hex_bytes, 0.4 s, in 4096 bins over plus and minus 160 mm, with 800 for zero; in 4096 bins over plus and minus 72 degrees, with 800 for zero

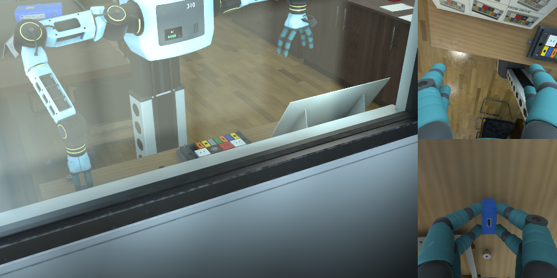R -426 906 1255, 0 100 0, -37 0 93, 14, tips 19 -12 130, 19 17 131, -19 17 131, -19 -13 130. L 302 628 1722, 0 100 0, -81 0 -59, 112, tips 19 66 131, 19 -66 131, -19 -66 131, -19 66 131. Base. Camera 966, -1 51 86, 100 3 0

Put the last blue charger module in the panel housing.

26F7788027FB80056EFFF8008008008008008008008008008008008008057FB803800800800000800800800800800800800800800800800800800800800
